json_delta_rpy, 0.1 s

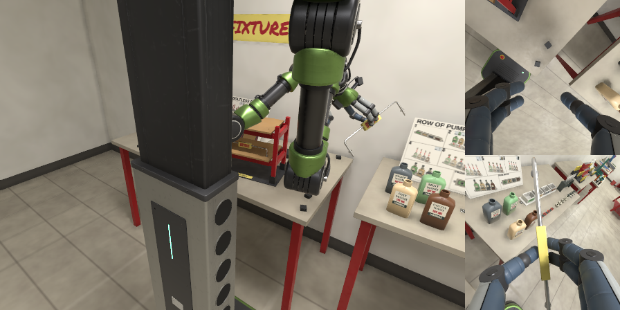R 456 -291 1186, 24 -75 -61, -62 -61 50, 6, tips 0 -11 144, 12 12 146, -12 12 146. L 509 -98 1096, -7 -9 -99, 59 -81 3, 51, tips 0 35 146, 12 -33 147, -12 -33 146. Base. Camera -512 -435 1477, 73 53 -44, 59 -81 1

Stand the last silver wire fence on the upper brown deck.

{"right": {"position": {"x": 7.7, "y": 10.8, "z": 2.9}, "rotation": {"roll": -3.5, "pitch": 1.2, "yaw": 5.2}, "grip": 0.00}, "left": {"position": {"x": -2.5, "y": 2.4, "z": -9.6}, "rotation": {"roll": -0.6, "pitch": -0.4, "yaw": 0.0}}}
